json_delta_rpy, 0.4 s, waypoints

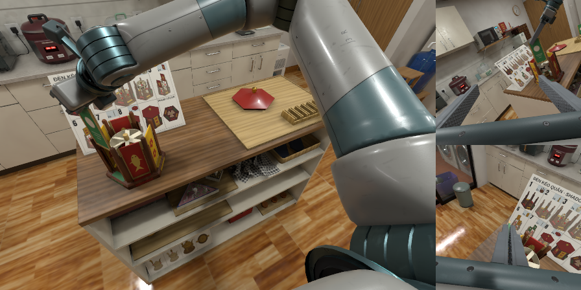R 657 76 299, 66 42 -62, 54 -84 0, 3. L 464 476 292, 75 -66 -7, -64 -70 -31, 128. Base. Head -28 45. Camera 127 -35 581, 63 -33 -70, -46 -89 0

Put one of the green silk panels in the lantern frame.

{"right": {"position": {"x": -0.4, "y": 0.6, "z": -75.1}, "rotation": {"roll": -0.1, "pitch": 0.1, "yaw": 0.0}, "grip": 0.00}, "left": {"position": {"x": 0.0, "y": -0.2, "z": -0.1}}, "base": {"forward": 0.0, "left": 0.1, "turn_left": 0.0}}
